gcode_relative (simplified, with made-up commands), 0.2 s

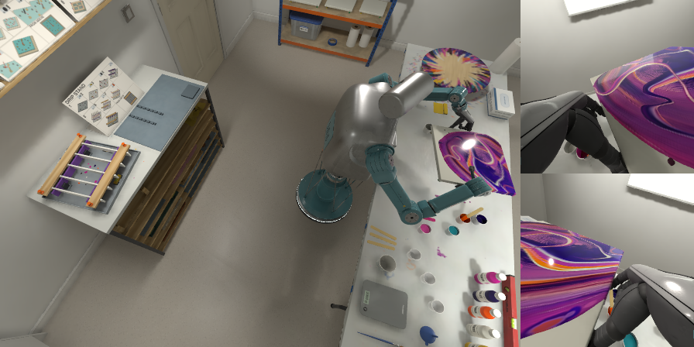R 570 -180 265, -3 38 -92, 100 -2 -4, 61, tips 16 -7 123, 16 95 126, 6 43 74. L 569 180 251, -4 -46 -89, -100 -2 5, 73, tips 15 19 119, 15 -95 126, 6 -43 74. Base. Camera -312 -871 1430, -12 43 -89, 98 22 -3

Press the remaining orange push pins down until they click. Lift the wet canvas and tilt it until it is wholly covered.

T1 G91 G1 X-0.1 Y-0.3 Z12.3 A-3.5 B3.4 C0.0 S60.0
T1 M100 (index) -0.9 -1.2 0.3
T2 G91 G1 X-1.2 Y-1.4 Z-9.1 A-3.5 B3.1 C0.0 S69.2
T2 M100 (index) 0.8 -1.3 -0.3
